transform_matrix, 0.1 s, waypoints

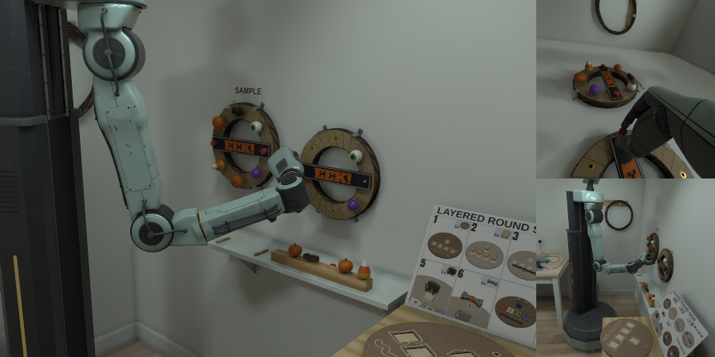R 476 318 260, 37 88 -29, -60 46 65, 6, tips 20 39 148, 21 74 150, 8 54 77, -14 51 68. Camera 500 -1134 566, -7 97 -22, 100 7 1
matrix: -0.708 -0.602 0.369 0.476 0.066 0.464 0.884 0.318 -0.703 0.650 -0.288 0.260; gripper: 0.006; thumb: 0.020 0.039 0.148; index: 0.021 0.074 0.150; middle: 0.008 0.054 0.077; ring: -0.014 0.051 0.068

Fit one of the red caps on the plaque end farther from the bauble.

matrix: -0.708 -0.602 0.368 0.480 0.067 0.463 0.884 0.324 -0.703 0.651 -0.288 0.261; gripper: 0.000; thumb: 0.020 0.042 0.147; index: 0.021 0.070 0.149; middle: 0.008 0.053 0.081; ring: -0.014 0.050 0.072
